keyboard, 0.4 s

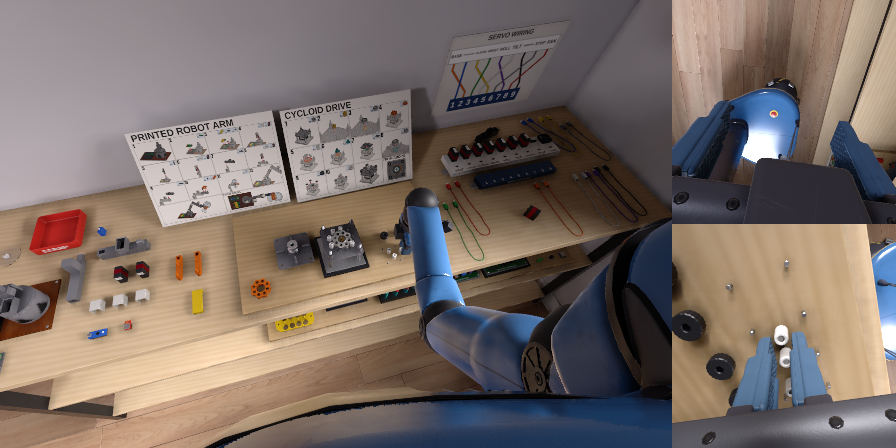R 208 864 480, 0 100 0, 8 0 -100, 16. L -548 745 -140, -1 100 0, -18 0 98, 94. Base. Head -15 57. Camera 1758, 0 84 55, 100 0 0

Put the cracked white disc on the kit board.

R> r6 z10
